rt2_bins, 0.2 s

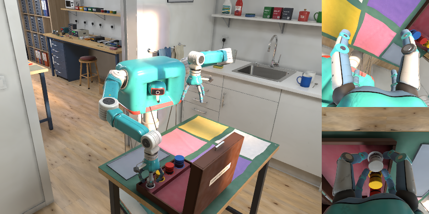R 585 -385 61, -1 -1 -100, -84 54 0, 49, tips 0 -31 123, 31 0 123, 0 31 123, -31 0 123. L 390 26 319, 0 0 -100, 100 -9 0, 126, tips 0 73 123, 73 0 123, 0 -73 123, -73 0 123. Base. Camera 1367 -912 847, -74 54 -41, 58 81 2

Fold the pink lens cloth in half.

0 128 128 137 128 128 128 155 128 128 128 128 128 128 128 128 128 128 128 128 128 128 128 128 128 128 0 128 128 128 128 128 128 128 128 128 128 128 128 128 128 128
